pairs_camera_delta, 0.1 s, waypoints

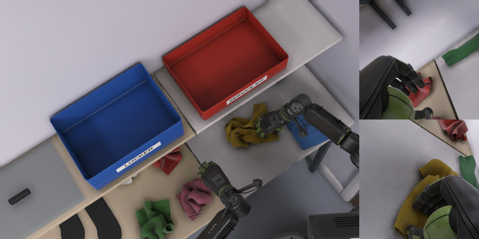R 358 57 2011, 10 37 93, -97 26 0, 27, tips 15 26 124, 21 68 126, 4 68 125, -13 69 122, -27 70 110. L 122 196 1834, -11 7 99, 55 84 1, 34, tips 15 -22 124, 21 -71 125, 4 -71 125, -13 -71 122, -27 -73 109. Base. Camera 1932, -10 -37 -92

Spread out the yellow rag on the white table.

R: position x=+0 y=+1 z=+1 rotation rx=-0.1 ry=+0.0 rz=+0.0 grip=-11 thumb thumb_x=+0 thumb_y=+5 thumb_z=+0 index index_x=+0 index_y=-6 index_z=+0 middle middle_x=+0 middle_y=-5 middle_z=+0 ring ring_x=+0 ring_y=-7 ring_z=+0 little little_x=+0 little_y=-5 little_z=+0 | L: position x=+0 y=+0 z=+0 rotation rx=-0.6 ry=+0.4 rz=+0.0 grip=-1 thumb thumb_x=+0 thumb_y=+0 thumb_z=+0 index index_x=+0 index_y=+0 index_z=+0 middle middle_x=+0 middle_y=-1 middle_z=+0 ring ring_x=+0 ring_y=+0 ring_z=-1 little little_x=-1 little_y=+0 little_z=+1 | base forward=+0 left=+0 turn_left=+0.0
